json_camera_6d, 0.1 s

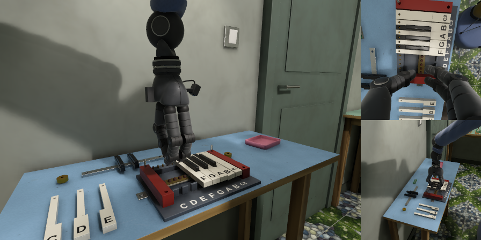R -23 76 430, 3 98 21, 49 17 -86, 19, tips 0 -23 176, 15 18 178, -15 19 178. Base. Camera 1047, -1 -98 -20
{"arm": {"position": [-0.023, 0.076, 0.430], "rotation": [0.871, -0.127, 0.474, 0.490, 0.167, -0.855], "gripper": 0.019, "thumb": [0.000, -0.023, 0.176], "index": [0.015, 0.018, 0.178], "middle": [-0.015, 0.019, 0.178]}, "base": [0.000, 0.000, 0.000]}

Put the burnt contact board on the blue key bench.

{"arm": {"position": [-0.021, 0.089, 0.431], "rotation": [0.871, -0.114, 0.478, 0.491, 0.169, -0.855], "gripper": 0.017, "thumb": [0.000, -0.021, 0.176], "index": [0.015, 0.017, 0.178], "middle": [-0.015, 0.018, 0.177]}, "base": [0.000, 0.000, 0.000]}
